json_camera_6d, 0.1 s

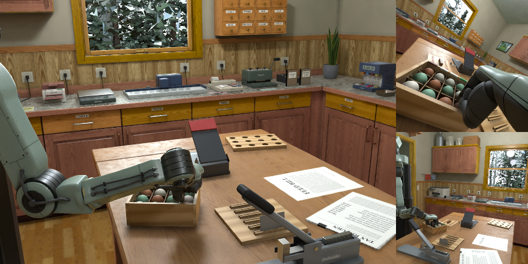R -45 193 1144, -2 81 58, 21 -57 80, 0, tips 27 52 97, 23 57 149, 8 52 90, -13 48 80. Base. Camera 574, -2 -96 -27
{"arm": {"position": [-0.045, 0.193, 1.144], "rotation": [-0.978, -0.137, 0.159, 0.209, -0.569, 0.795], "gripper": 0.000, "thumb": [0.027, 0.052, 0.097], "index": [0.023, 0.057, 0.149], "middle": [0.008, 0.052, 0.090], "ring": [-0.013, 0.048, 0.080]}, "base": [0.000, 0.000, 0.000]}

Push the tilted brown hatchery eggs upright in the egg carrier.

{"arm": {"position": [-0.052, 0.189, 1.131], "rotation": [-0.978, -0.137, 0.159, 0.209, -0.569, 0.795], "gripper": 0.000, "thumb": [0.028, 0.054, 0.098], "index": [0.023, 0.058, 0.149], "middle": [0.008, 0.052, 0.090], "ring": [-0.014, 0.048, 0.080]}, "base": [0.000, 0.000, 0.000]}
